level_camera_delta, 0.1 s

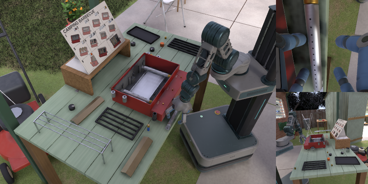R 220 1147 917, -15 99 9, 24 12 -96, 81, tips 0 -52 158, 47 0 157, 0 48 157, -52 0 157. Base. Camera 1167, -1 72 69, 100 1 0

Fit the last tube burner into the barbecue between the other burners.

R497500502502500503480t500512500i488500500m500489500r499500500 B500500500
